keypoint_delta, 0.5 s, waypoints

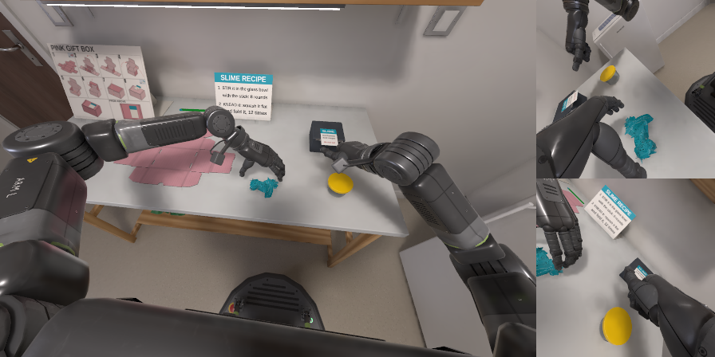R 201 418 327, -2 100 9, -14 -9 99, 0, tips 54 100 78, 23 46 56, 5 45 53, -12 42 47, -29 44 50. L -27 474 351, -1 100 0, -99 -1 11, 96, tips 15 17 121, 21 -111 121, 4 -111 123, -13 -112 119, -28 -109 99. Base. Head 7 50. Camera 1332, -1 81 58, 100 1 0

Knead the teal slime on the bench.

R499500501501501499501501499i501502500m500502499r500501499l500500500 L506534498500500500500500500t500500499i500500500r500500500l500500500 B500501500
